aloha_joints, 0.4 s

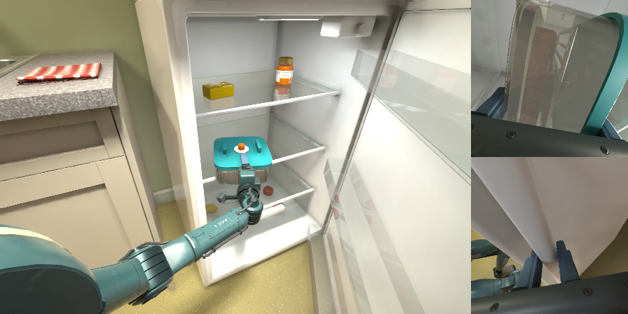R joints 68 88 -45 104 -40 78 -52, 399 -314 865, 24 79 -56, 96 -29 0, 21. L joints 34 15 -35 61 -65 -53 7, 688 312 574, 85 53 1, -1 -1 100, 87. Torso joints 87. Base. Head 27 33. Camera 109 41 1035, 74 39 -55, 46 -89 0
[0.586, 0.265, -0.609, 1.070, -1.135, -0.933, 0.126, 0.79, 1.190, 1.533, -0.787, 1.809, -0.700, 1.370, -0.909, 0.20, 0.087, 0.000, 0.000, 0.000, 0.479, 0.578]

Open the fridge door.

[0.583, 0.266, -0.611, 1.072, -1.139, -0.935, 0.130, 0.74, 1.190, 1.534, -0.788, 1.809, -0.699, 1.371, -0.910, 0.15, 0.087, 0.000, 0.000, 0.000, 0.479, 0.578]
